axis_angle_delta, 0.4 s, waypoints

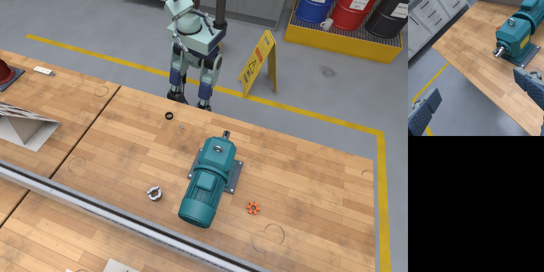R 309 255 433, 18 74 -64, 91 -37 -18, 124. Base. Camera 979 695 1018, -44 -27 -86, -53 85 0

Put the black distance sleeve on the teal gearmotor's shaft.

position: 4.6 -4.5 -12.8; rotation: -0.68 0.43 -0.59 25.8; gripper: 9.4
base: 0.0 0.0 0.0
